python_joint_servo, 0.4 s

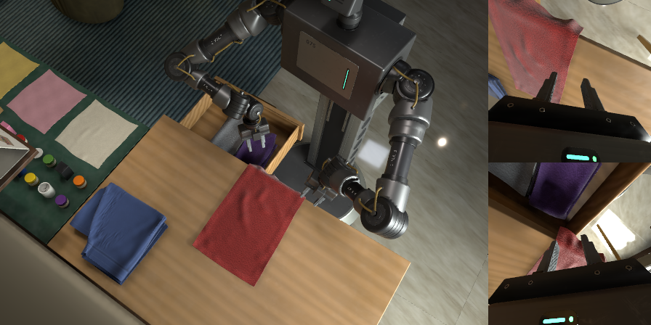R joints 59 32 -108 128 -60 -47 113, 296 -144 870, 10 23 -97, -86 51 3, 43. L joints 76 28 -126 133 -49 -58 12, 352 159 913, 33 -21 -92, -18 94 -28, 46. Torso joints 877. Base. Camera 971 446 2482, -33 -32 -89, -66 75 -3
right.servo_j([1.034, 0.561, -1.885, 2.229, -1.045, -0.827, 1.980])
right.gripper.move(0.043)
left.servo_j([1.334, 0.482, -2.202, 2.317, -0.857, -1.007, 0.214])
left.gripper.move(0.046)
torso.move(0.877)
base.move(0.000, 0.000, 0.000)

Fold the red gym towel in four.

right.servo_j([1.054, 0.535, -1.890, 2.243, -1.078, -0.824, 2.039])
left.servo_j([1.395, 0.502, -2.185, 2.240, -0.989, -0.985, 0.333])
base.move(0.000, 0.000, 0.001)
